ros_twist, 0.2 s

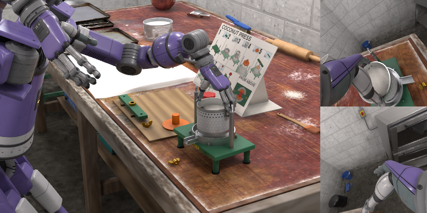R 303 -458 1324, 72 32 -61, 12 -93 -34, 96, tips 15 -12 123, 21 106 124, 4 106 125, -13 107 122. L 596 70 977, -8 8 -99, -78 62 11, 96, tips 15 13 122, 21 -108 122, 4 -107 126, -13 -102 122. Base. Camera 482 -1534 1678, -3 92 -40, 100 3 -3

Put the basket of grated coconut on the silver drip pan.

right_twist: {linear: {x: 0.000, y: 0.000, z: 0.000}, angular: {x: 0.00, y: 0.00, z: 0.00}}
right_gripper: {position: 0.096}
right_thumb: {thumb_x: 0.000, thumb_y: 0.000, thumb_z: 0.000}
right_index: {index_x: 0.000, index_y: 0.000, index_z: 0.000}
right_middle: {middle_x: 0.000, middle_y: 0.000, middle_z: 0.000}
right_ring: {ring_x: 0.000, ring_y: 0.000, ring_z: 0.000}
left_twist: {linear: {x: 0.000, y: -0.001, z: -0.061}, angular: {x: 0.02, y: 0.02, z: 0.00}}
left_gripper: {position: 0.091}
left_thumb: {thumb_x: 0.000, thumb_y: 0.000, thumb_z: 0.000}
left_index: {index_x: 0.000, index_y: 0.000, index_z: 0.000}
left_middle: {middle_x: 0.000, middle_y: 0.000, middle_z: 0.000}
left_ring: {ring_x: 0.000, ring_y: 0.000, ring_z: 0.000}
cmd_vel: {linear: {x: 0.000, y: 0.000}, angular: {z: 0.00}}
